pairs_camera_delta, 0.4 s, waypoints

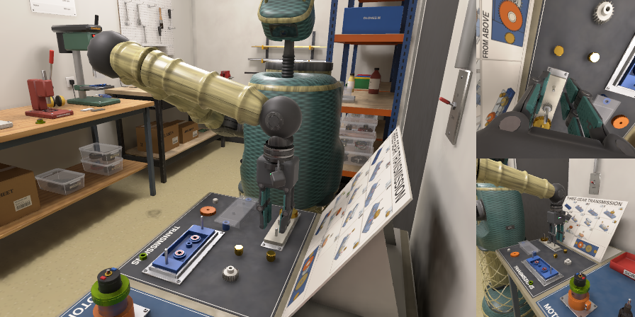R 84 136 731, -1 95 31, -92 -13 38, 32. Camera 429, 1 -95 -32

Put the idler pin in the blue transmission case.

position x=-1 y=+23 z=+8 grip=-20
